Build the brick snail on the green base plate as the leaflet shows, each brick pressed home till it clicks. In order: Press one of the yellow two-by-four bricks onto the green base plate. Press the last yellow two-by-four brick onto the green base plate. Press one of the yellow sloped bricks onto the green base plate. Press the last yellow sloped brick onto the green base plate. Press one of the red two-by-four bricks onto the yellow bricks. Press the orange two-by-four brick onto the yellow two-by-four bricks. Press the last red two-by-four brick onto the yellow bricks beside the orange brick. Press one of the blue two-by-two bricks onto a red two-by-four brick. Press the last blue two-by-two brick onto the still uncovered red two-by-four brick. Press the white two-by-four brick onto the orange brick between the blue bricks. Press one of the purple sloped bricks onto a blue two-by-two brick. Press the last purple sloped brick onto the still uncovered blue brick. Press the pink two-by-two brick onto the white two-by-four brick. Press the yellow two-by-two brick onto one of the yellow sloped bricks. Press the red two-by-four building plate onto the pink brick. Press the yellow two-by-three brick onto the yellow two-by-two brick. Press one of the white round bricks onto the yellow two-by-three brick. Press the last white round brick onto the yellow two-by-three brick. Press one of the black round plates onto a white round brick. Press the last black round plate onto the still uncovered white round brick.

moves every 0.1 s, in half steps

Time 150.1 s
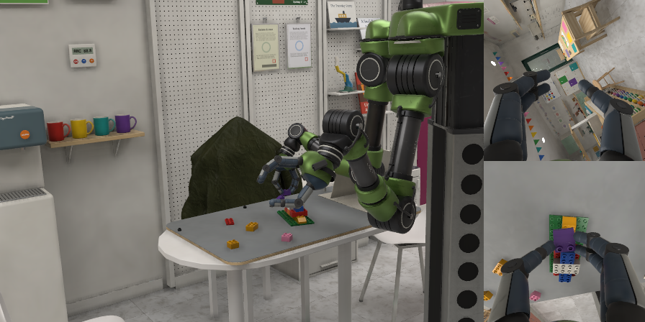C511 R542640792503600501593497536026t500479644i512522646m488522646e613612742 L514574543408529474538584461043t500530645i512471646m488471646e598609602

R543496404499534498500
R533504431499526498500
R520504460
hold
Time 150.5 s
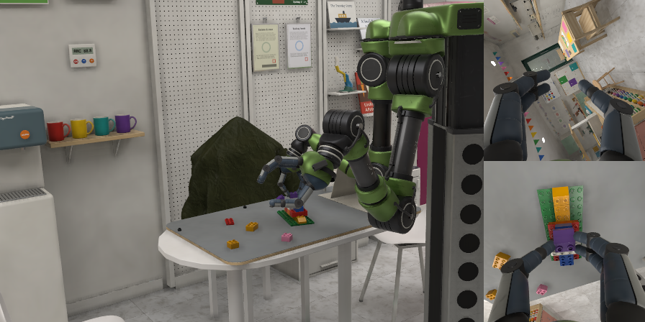C511 R547640781504600501597496523026t500479644i512522646m488522646e623613731 L514574542408529474538584461043t500530645i512471646m488471646e598609602

R502500496500502500500
hold
hold
R502508499502494492500
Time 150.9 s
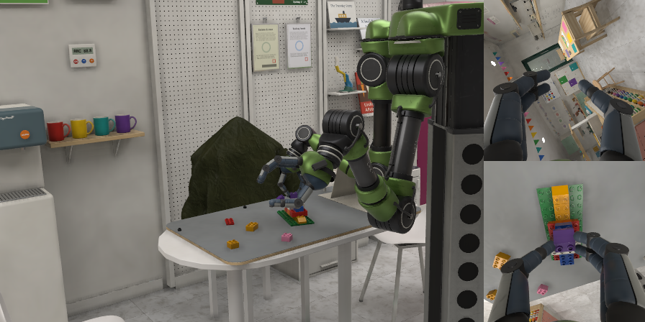C511 R547641781504600501597496523026t500479644i512522646m488522646e623613731 L514574543408529474538584461043t500530645i512471646m488471646e598609602

R502514496504490484500
R501518497503490486500
R502516499502494492500
R503514501
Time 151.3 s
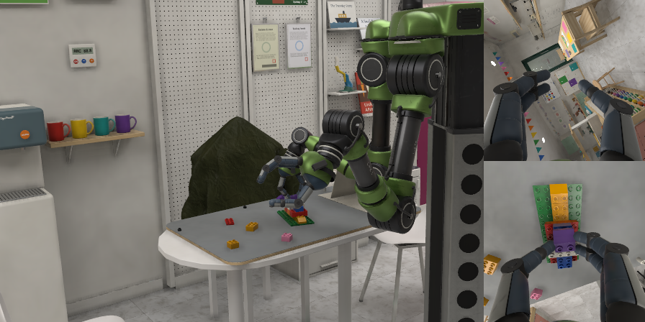C511 R547644780511599503596489527026t500479644i512522646m488522646e622613732 L514574542408529474538584461043t500530645i512471646m488471646e598609602

R503512501
R503512501
R502514499
R502520499t500513496i500486495m500486495
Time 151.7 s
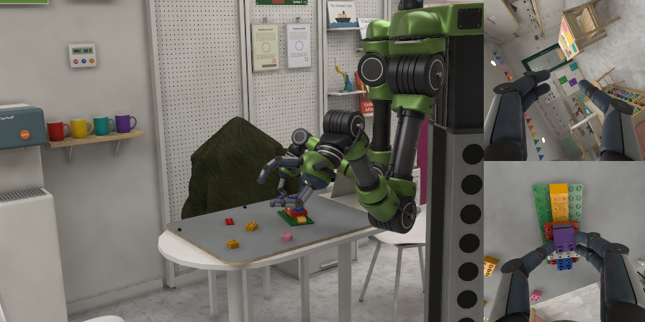C511 R547644780511599503596489527026t500480643i512523646m488523646e622613732 L514574542408529474538584461043t500530645i512471646m488471646e598609602

R503524501
R503526501
R504530500t500513496i500486496m500486496
hold
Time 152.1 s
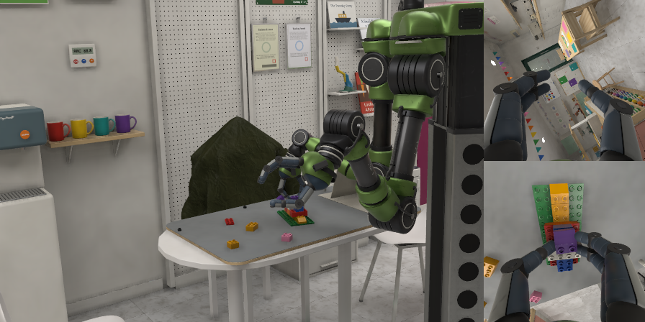C511 R547645780510599503596489527026t500480643i512523646m488523646e622613732 L515574542408529474538584461043t500530645i512471646m488471646e598609602

R503526501
R503510501
R503500501
R503498501
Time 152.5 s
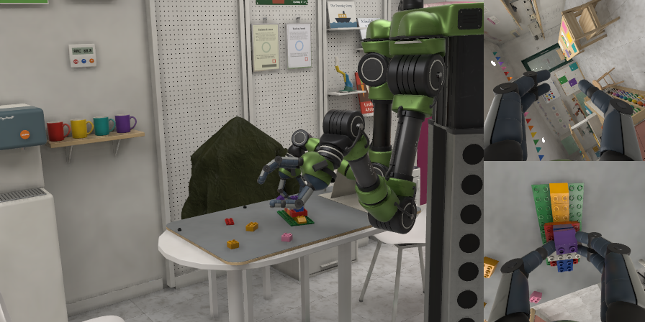C511 R547645780511599503596489527026t500480643i512523646m488523646e622613732 L514574542408529474538584461043t500530645i512471646m488471646e598609602

hold
hold
hold
R501502502498508501500
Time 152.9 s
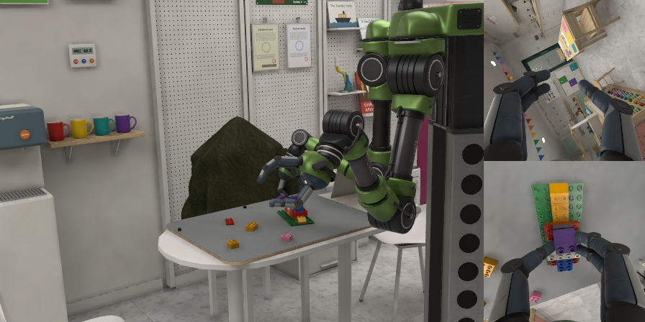C511 R547645780511599503596489527026t500480643i512523646m488523646e622613732 L514574542408529474538584461043t500530645i512471646m488471646e598609602

R498502501498516501500
hold
hold
R501502502499504503500
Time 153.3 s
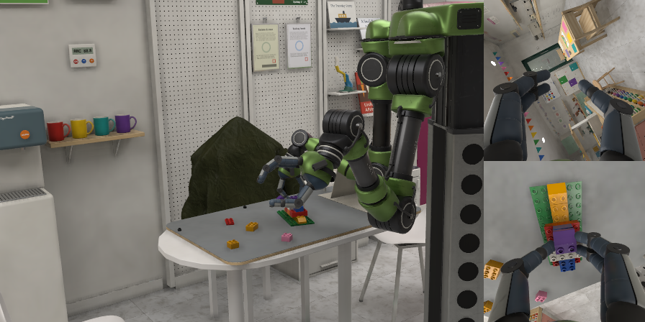C511 R547645780511599501597489521026t500480644i512523646m488523646e623613732 L514574542408529474538584461043t500530645i512471646m488471646e598609602

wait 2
R501502502500500500500
Rt500507498i500494499m500493499
Rt500501500i500499500m500499500
Rt500498500i500501500m500501500
Rt500497500i500502500m500502500
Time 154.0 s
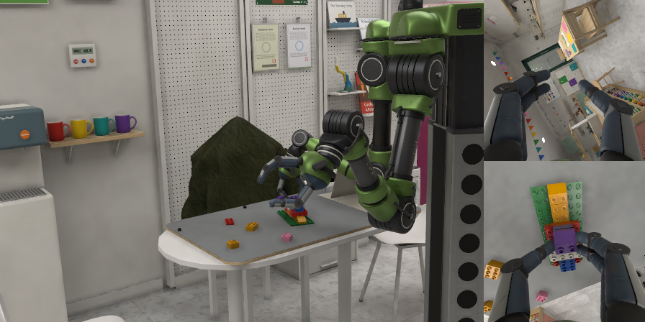C511 R547645780510599501597490520029t500478644i512524646m488524647e623613732 L514574542408529474538584461043t500530645i512471646m488471646e598609602

Rt500496500i500504500m500503500
Rt500496500m500504500
hold
R502498499
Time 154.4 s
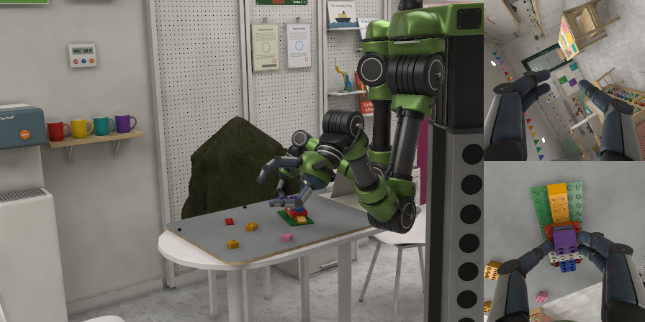C511 R547646780510599501597490520037t500474644i512528646m488528647e623613732 L514574542408529474538584461043t500530645i512471646m488471646e598609602

Rt500498501i500501500
Rt500497501i500501500m500501500
R503496501t500497501
R503492501t500497501i500501500
R503488501
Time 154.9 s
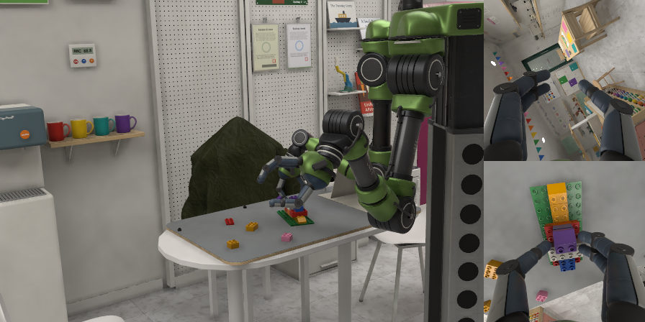C511 R547645780510599501597490520041t500470645i512529647m488529647e623613732 L514574542408529474538584461043t500530645i512471646m488471646e598609602

Ri500501500
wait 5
R501500502
hold
hold
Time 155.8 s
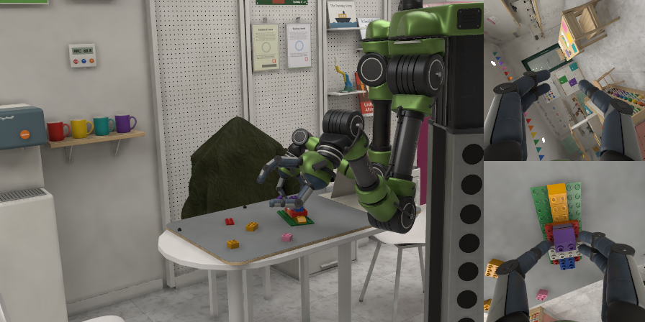C511 R547644780510599501597490520042t500470645i512529647m488529647e623613732 L514574542408529474538584461043t500530645i512471646m488471646e598609602

R503500505499498510500
R506500506498496520500
R506500506498496520500
hold
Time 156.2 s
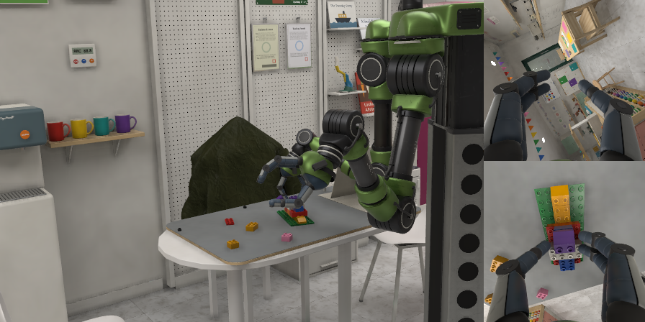C511 R547644781502600500598498522042t500470645i512529647m488529647e625613730 L514574542408529474538584461043t500530645i512471646m488471646e598609602

hold
hold
hold
Rt500504500i500496500m500496500
Rt500512500i500488500m500488500
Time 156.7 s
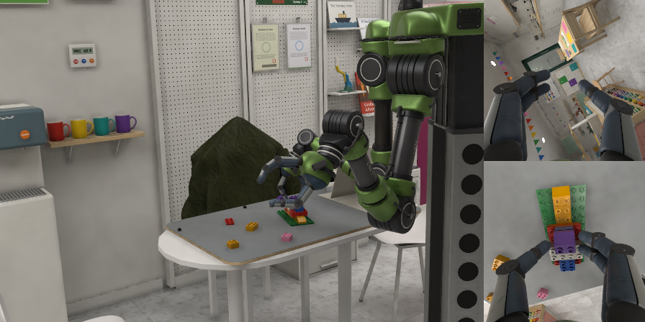C511 R547644781500600500597500522042t500470645i512529647m488529647e625613729 L514574542408529474538584461043t500530645i512471646m488471646e598609602

Rt500504499i500497499m500497499
Rt500502500i500498500m500498500
Rt500503499i500498499m500497499
Rt500511497i500492498m500491498
